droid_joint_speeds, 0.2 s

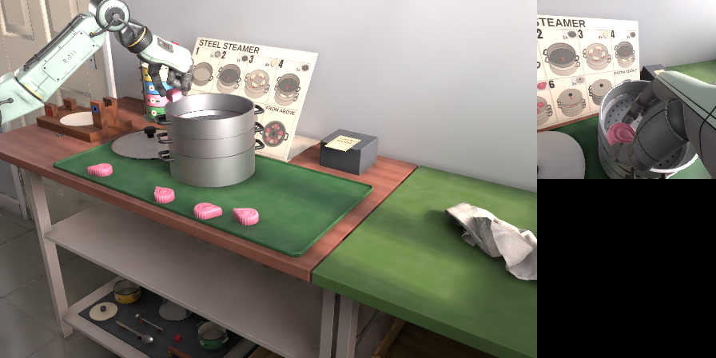R joints 40 11 118 9 -86 25, 548 -301 213, 32 23 -92, 58 -82 0, 19, tips 20 29 148, 20 80 150, 8 54 76, -14 52 67. Torso joints 762. Camera -498 -1016 558, 83 36 -43, 40 -92 1

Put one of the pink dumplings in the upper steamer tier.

[0.21, 0.43, -0.79, 0.60, 0.19, -0.79, 0.97, 0.002, 0.008, 0.001, 0.000, 0.000, 0.000, 0.000, 0.000, 0.000, 0.000, 0.000, 0.000, 0.000]
